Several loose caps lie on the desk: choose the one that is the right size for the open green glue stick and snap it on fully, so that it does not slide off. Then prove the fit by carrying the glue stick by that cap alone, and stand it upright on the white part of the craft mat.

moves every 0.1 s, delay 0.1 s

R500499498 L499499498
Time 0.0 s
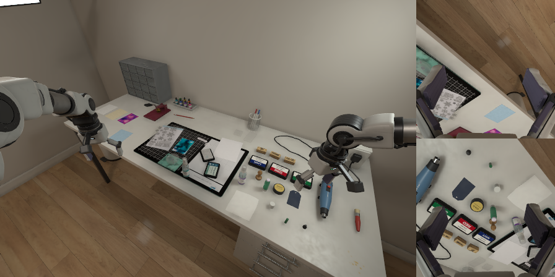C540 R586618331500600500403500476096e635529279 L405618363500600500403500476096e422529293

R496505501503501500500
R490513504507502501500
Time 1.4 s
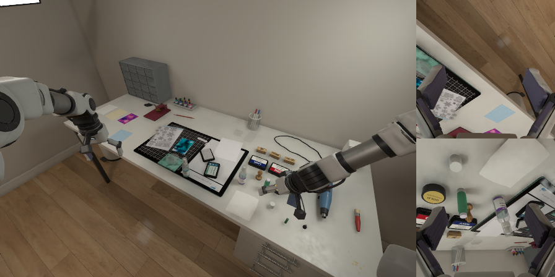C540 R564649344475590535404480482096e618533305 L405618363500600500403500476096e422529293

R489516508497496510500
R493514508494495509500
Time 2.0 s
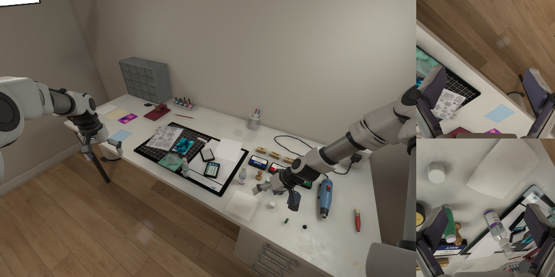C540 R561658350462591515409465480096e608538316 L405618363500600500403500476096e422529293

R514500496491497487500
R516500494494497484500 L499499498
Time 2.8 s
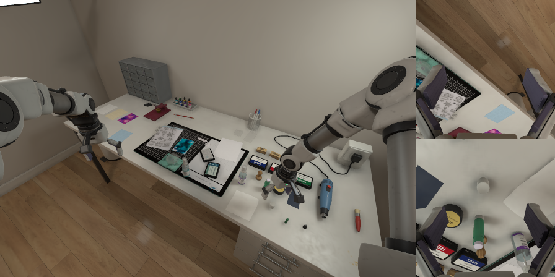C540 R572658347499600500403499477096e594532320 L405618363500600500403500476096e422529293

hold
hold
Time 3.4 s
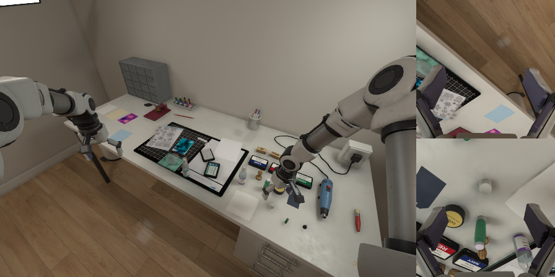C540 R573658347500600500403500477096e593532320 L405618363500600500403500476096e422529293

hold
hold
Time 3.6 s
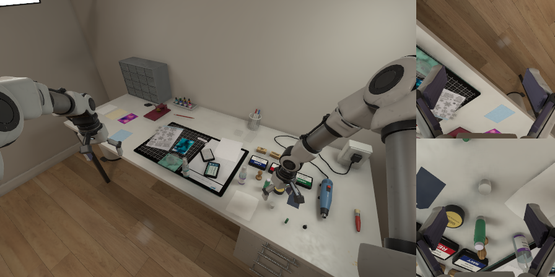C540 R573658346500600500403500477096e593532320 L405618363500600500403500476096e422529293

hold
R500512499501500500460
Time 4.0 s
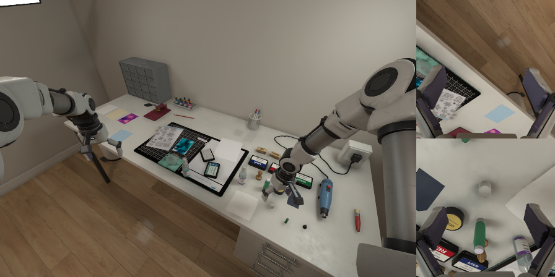C540 R573662347500600500403500477092e592533322 L405618363500600500403500476096e422529293

R500531499500500500464
R500524498
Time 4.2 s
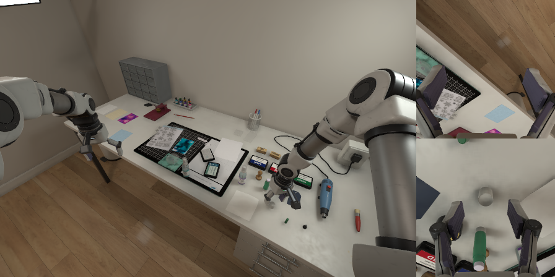C540 R573669347500600499403500477051e590539325 L405618363500600500403500476096e422529293

R500515497
R499506497
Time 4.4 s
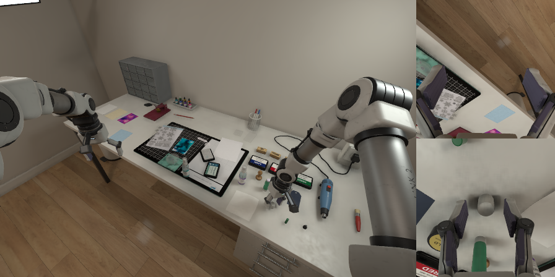C540 R573674346500600499403500477048e588543328 L405618362500600500403500476096e422529293

R499501498
hold
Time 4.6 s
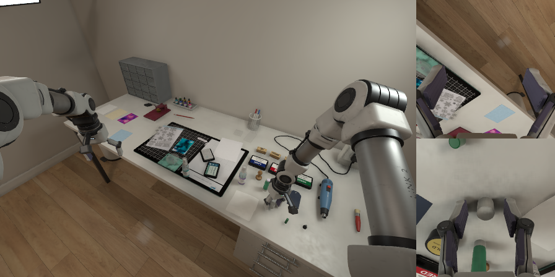C540 R573675346500600500403500477048e587545329 L405618362500600500403500476096e422528293

hold
R500499498500500500460
R500499498500500500460
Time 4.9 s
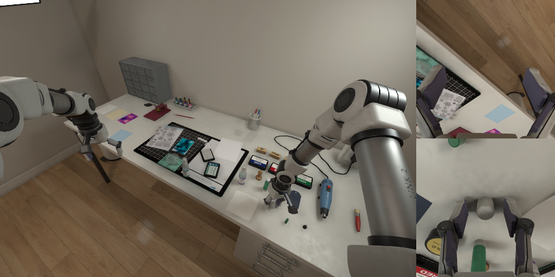C540 R573675347500600500403500477048e587545329 L405618363500600500403500476096e422529293

R500499498500500500460
R500499497500500500463
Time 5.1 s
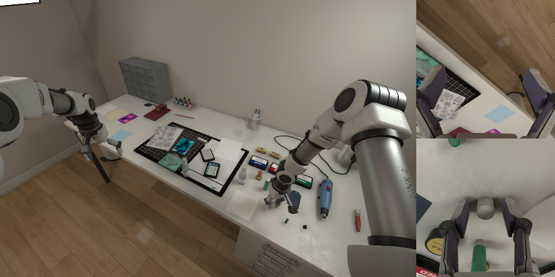C540 R573675347500600500403500477037e587545329 L405618363500600500403500476096e422529293

hold
hold
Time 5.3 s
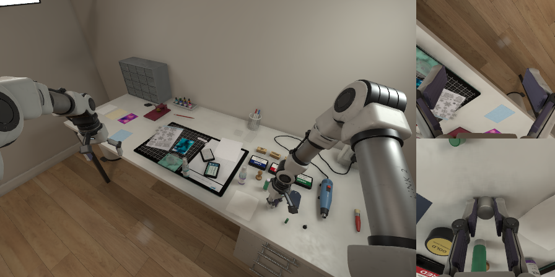C540 R573675347500600499403499477022e587545329 L405618363500600500403500476096e422529293

R500497498
R500486498
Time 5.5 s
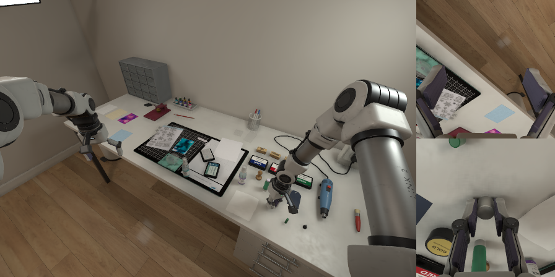C540 R573675346500600499403499477022e587545329 L405618363500600500403500476096e422529293

R499473498
R499462497
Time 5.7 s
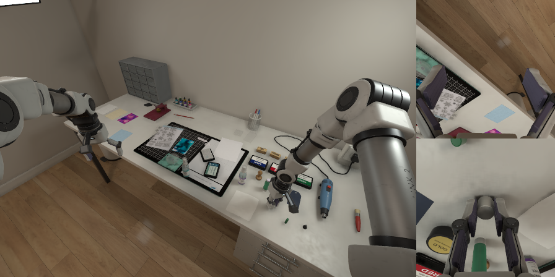C540 R573673347500600500403499477022e588543327 L405618362500600500403500476096e422529293

R500456498500500499500
R500455504
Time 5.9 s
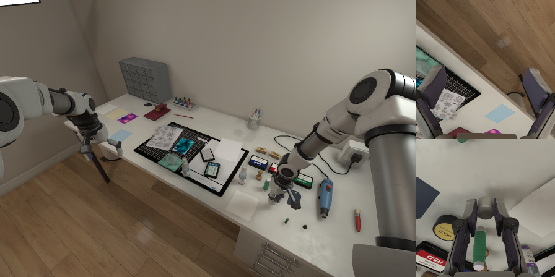C540 R573665347499600500403499477022e591537324 L405618362500600500403500476096e422529293

R498459514
R497471527
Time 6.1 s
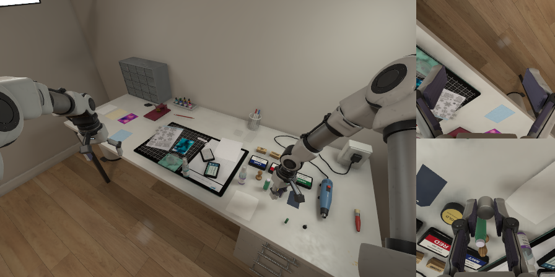C540 R573655348500600501403500477022e594530319 L405618363500600500403500476096e422529293

R497484538
R496497540
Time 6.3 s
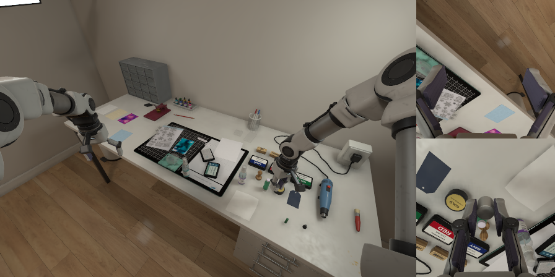C540 R572648354500600500403500477022e591526318 L405618363500600500403500476096e422529294

R496506535
R498510520
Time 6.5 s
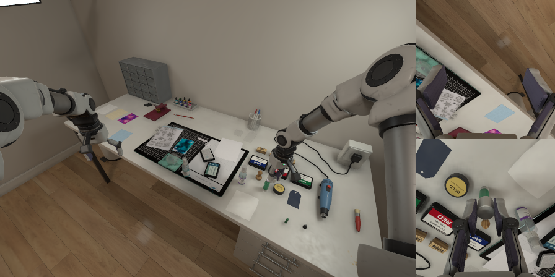C540 R572647363500600499403500477022e586528320 L405618363500600500403500476096e422529293

R500511506
hold
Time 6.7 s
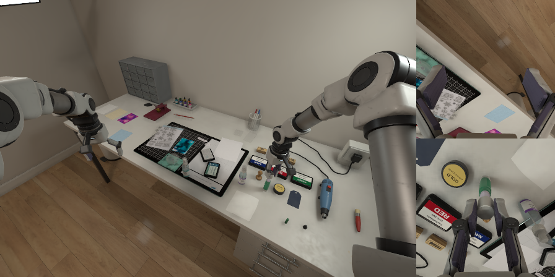C540 R571650368500600499403500477022e583531323 L405618362500600500403500476096e422528293

R500501498
hold
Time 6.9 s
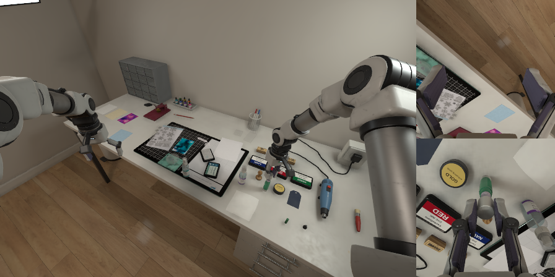C540 R571652368500600500403500477022e583532324 L405618362500600500403500476096e422528293

hold
hold
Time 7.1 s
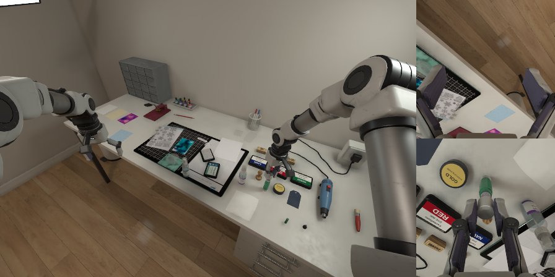C540 R571652368500600500403500477022e583532324 L405618362500600500403500476096e422528293

hold
hold
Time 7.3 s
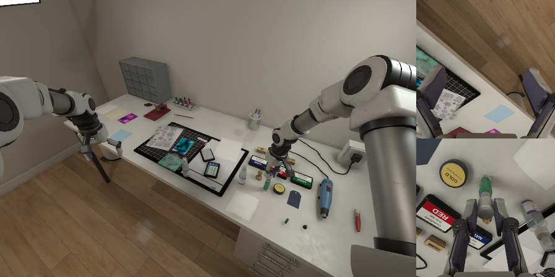C540 R571652368500600500403500477022e583532324 L405618362500600500403500476096e422529293

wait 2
R500503500
R500508500
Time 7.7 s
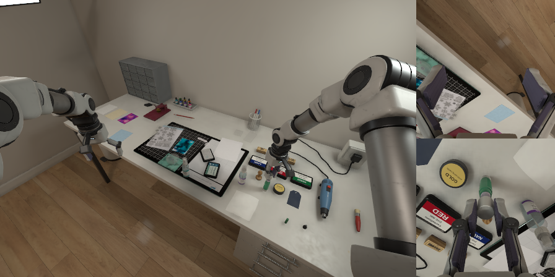C540 R571652368500600500403500477022e583532324 L405618362500600500403500476096e422528293

R500509499
R500508499
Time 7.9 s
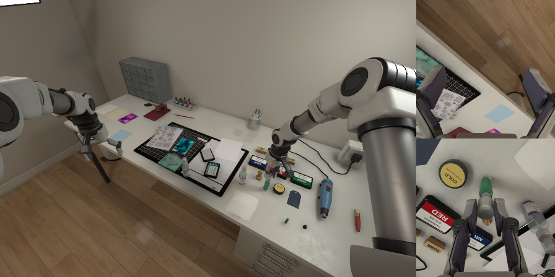C540 R571654369500600500403500477022e582534325 L405618363500600500403500476096e422529293

R500507499
R500506498
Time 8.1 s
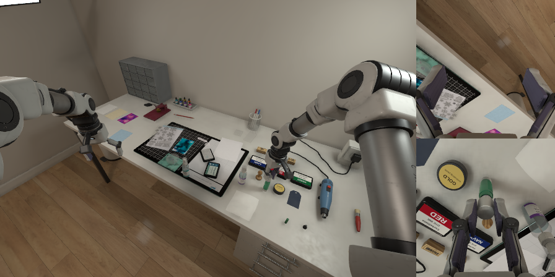C540 R571656369500600500403500477022e582535326 L405618362500600500403500476096e422529293

R500504498
R500504499
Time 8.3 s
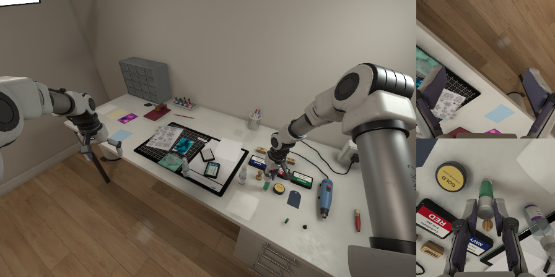C540 R571658368500600500403500477022e582536326 L405618362500600500403500476096e422528293

hold
hold
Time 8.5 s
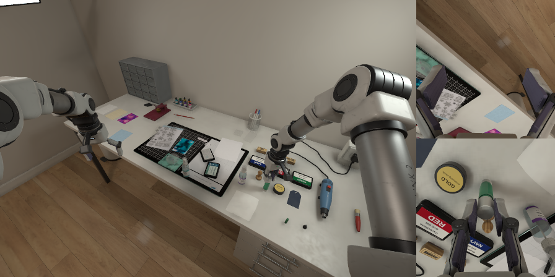C540 R571659369500600500403500477022e582537327 L405618362500600500403500476096e422529293

hold
R499502498
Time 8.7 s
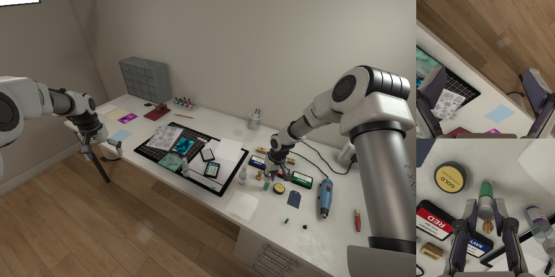C540 R571659369500600500403500477022e582537327 L405618362500600500403500476096e422528293

R500506498
R500507498
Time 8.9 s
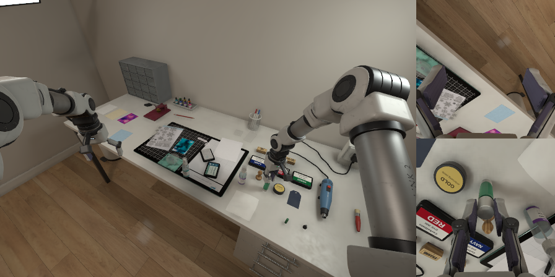C540 R571659369500600500403500477022e581538327 L405618362500600500403500476096e422529293

R500507499
R500507499
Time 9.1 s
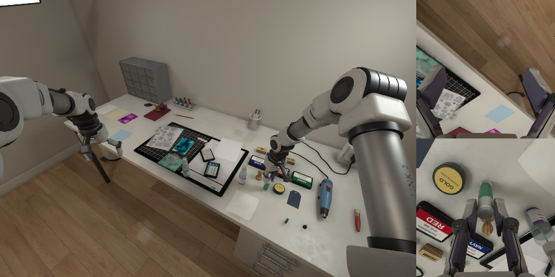C540 R572660369500600500403500477022e581539328 L405618363500600500403500476096e422529293

hold
R501501498
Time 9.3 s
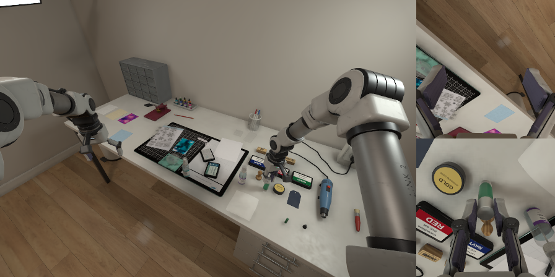C540 R571661369500600500403500477022e581539329 L405618363500600500403500476096e422529294

R501495498
R500487498
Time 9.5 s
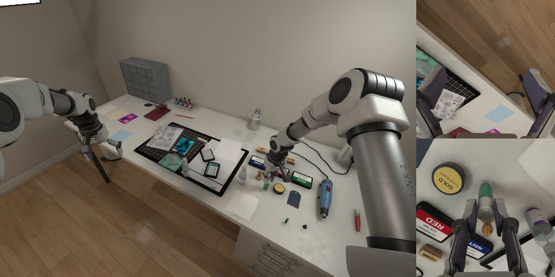C540 R571661369500600500403500477022e581539328 L405618363500600500403500476096e422529293

R500480498
R500479498
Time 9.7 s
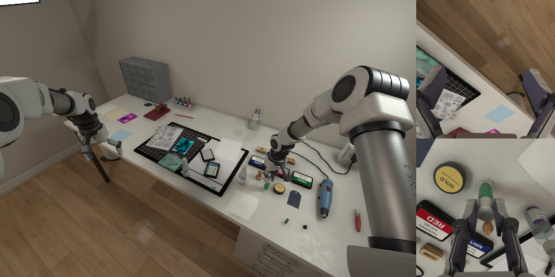C540 R571658368500600500403500477022e582537326 L405618362500600499403500476096e422529292

R500480498
R499488498500500500500
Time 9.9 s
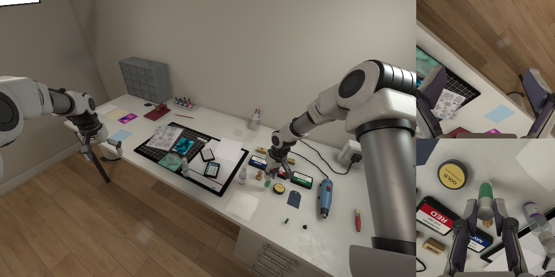C540 R572654369500600500403500477022e583534325 L405618362500600500403500476096e422528293

R499496499
hold
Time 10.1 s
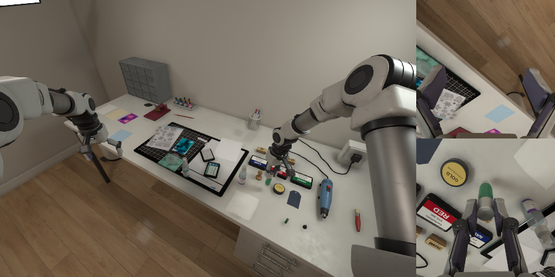C540 R571651369500600500403500477021e583532324 L405618363500600500403500476096e422529293

hold
hold
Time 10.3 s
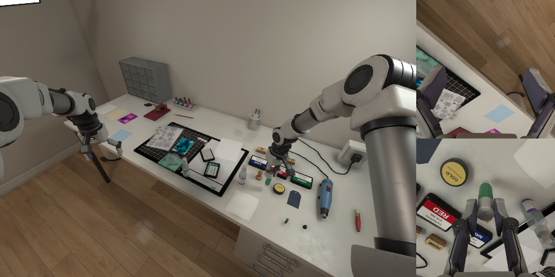C540 R571651369500600500403500477021e583532324 L405618362500600500403500476096e422529293

R498486500
R495474505
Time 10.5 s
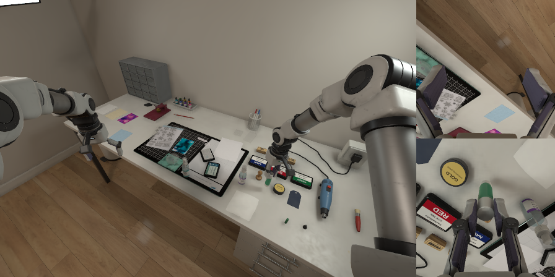C540 R571651369500600500403500477021e583532324 L405618362500600500403500476096e422529293

R486473517
R478479527
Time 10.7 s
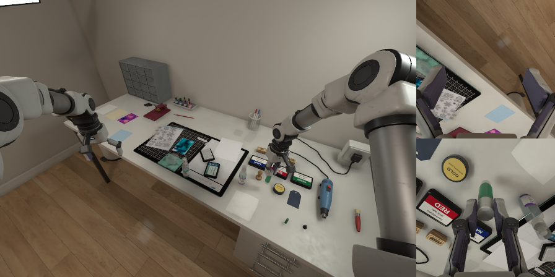C540 R570646370500600500403500477021e583529322 L405618362500600500403500476096e422528293

R473488534
R470495536
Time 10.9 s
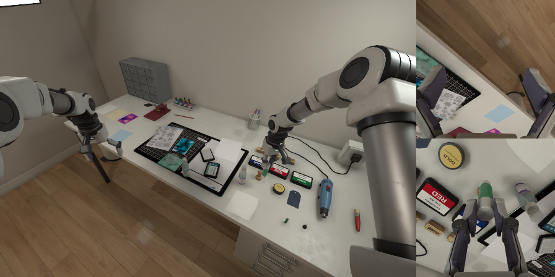C540 R566641376501600500403500477021e576528323 L405617363500600500403500476096e422529293

R468499534
R465499530502500501500
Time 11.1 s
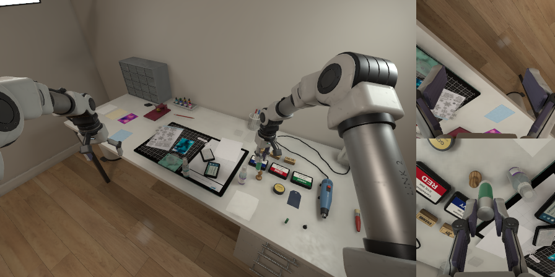C540 R560640384501600499403501477021e568532326 L405618363500600500403500476096e422529293

R462499525
R459500521
